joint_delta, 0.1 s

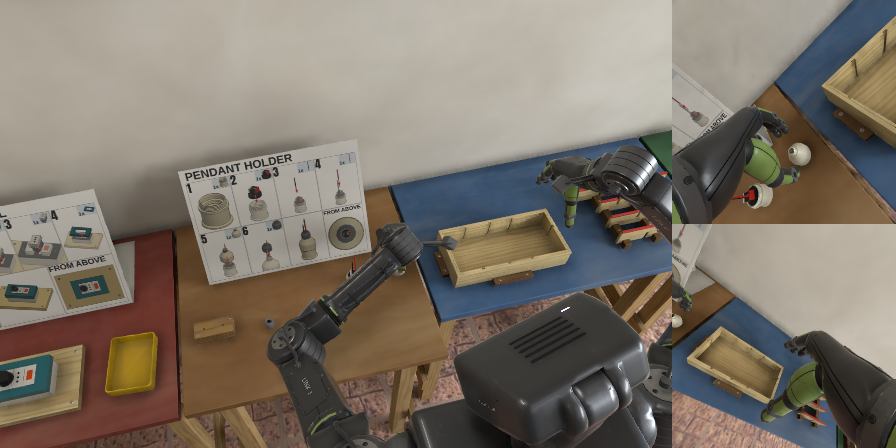R joints 72 59 -38 114 -113 101 -139, 473 -298 289, 0 0 -100, 100 0 0, 96, tips 15 -12 123, 21 106 124, 4 106 125, -13 107 122, -28 104 102. L joints 60 14 -65 88 31 -80 52, 561 -6 64, 0 0 -100, -98 18 0, 56, tips 15 -12 124, 24 -82 126, 6 -83 125, -10 -40 65, -21 -39 59. Torso joints 390. Base. Camera -99 252 1137, 59 -10 -80, -22 -97 -4

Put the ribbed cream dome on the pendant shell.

R499501500500500499500500 L496501498500496505502499t500501500i500500500m500501500r499500500l500500501 B500500500
